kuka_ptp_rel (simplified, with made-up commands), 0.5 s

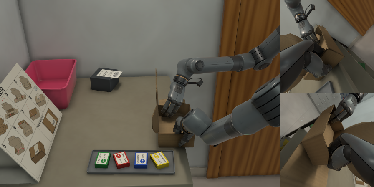R joints 22 23 -35 96 57 -58 -70, 562 -6 802, 41 14 -90, -15 99 8, 0, tips 15 38 122, 24 51 124, 6 53 123, -13 56 120. L joints 55 80 -103 115 9 1 31, 473 180 810, 29 -3 -96, -23 97 -10, 3, tips 17 -37 122, 24 -56 124, 6 -56 124, -14 -43 56. Torso joints 673. Base. Camera 314 1142 1577, 27 -82 -50, -95 -30 -3

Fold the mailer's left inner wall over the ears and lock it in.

R: SET_thumb({thumb_x 2.0, thumb_y 12.0, thumb_z -8.7})
R: SET_index({index_x -1.0, index_y -8.1, index_z -4.9})
R: SET_middle({middle_x 0.0, middle_y -5.8, middle_z -1.9})
R: SET_ring({ring_x 0.0, ring_y -2.1, ring_z -0.7})
L: PTP_REL {A1 -0.29, A2 0.34, A3 0.19, A4 0.47, A5 -0.16, A6 -0.16, A7 -0.05}
L: GRIP(0.5)
L: SET_thumb({thumb_x -3.0, thumb_y 19.2, thumb_z 12.9})
L: SET_index({index_x 0.4, index_y -10.0, index_z 4.7})
L: SET_middle({middle_x 0.0, middle_y -9.5, middle_z 6.4})
